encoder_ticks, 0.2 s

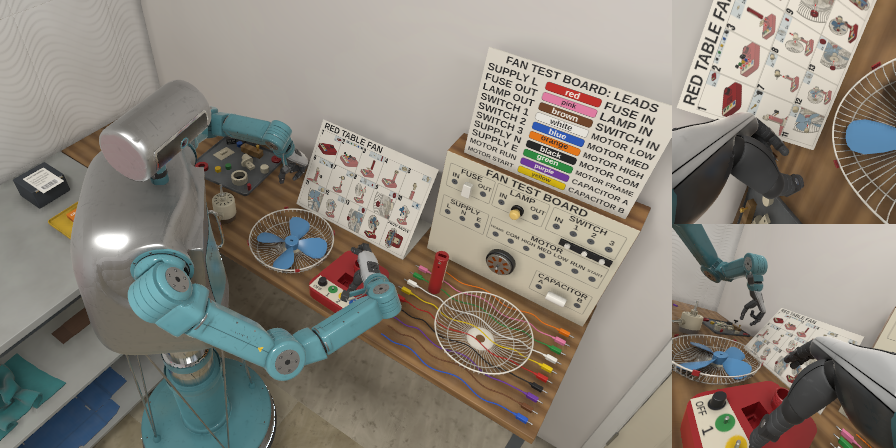R joints 47 11 -34 65 93 -73 -52, 493 12 122, -26 51 -82, 27 85 44, 96, tips 15 -12 123, 21 106 124, 4 106 125. L joints 18 65 -17 130 41 -106 59, 355 396 143, -33 12 -94, -85 -46 24, 21, tips 15 -22 125, 15 -72 126, 6 -44 74. Torso joints 350. Base. Camera 265 -932 1281, 13 69 -71, 99 -16 2
2584,2172,1663,2787,3108,1218,1461,96,15,-12,123,21,106,124,4,106,125,2250,2786,1852,3530,2519,839,2722,21,15,-22,125,15,-72,126,6,-44,74,350,0,0,2048

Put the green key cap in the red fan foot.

2584,2171,1663,2782,3108,1218,1457,96,15,-12,123,21,106,124,4,106,125,2100,2875,1949,3523,2544,898,2802,21,16,-22,125,15,-72,126,6,-43,74,350,0,0,2048
